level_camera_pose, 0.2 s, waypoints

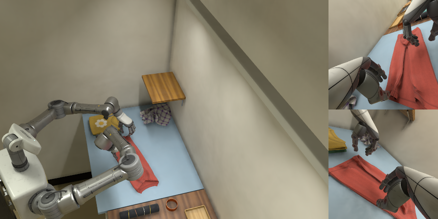R -160 1555 1229, -1 100 -1, 86 1 51, 27, tips 15 29 135, 25 72 136, 7 72 135, -12 73 132. L -139 1559 1428, 0 100 0, -93 0 36, 32, tips 15 -27 134, 25 -75 135, 7 -75 135, -11 -76 132. Base. Camera 2435, 5 68 73, 100 -7 0
R460889557499600499586501551027t500500500i500500500m500500500r500500500 L465890607500600500407500536032t500500500i500500500m500500500r500500500 B500500500

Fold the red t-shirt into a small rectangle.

R455889567500600500586500552028t500499500r500501500 L467890608500600500411500546034t500501500
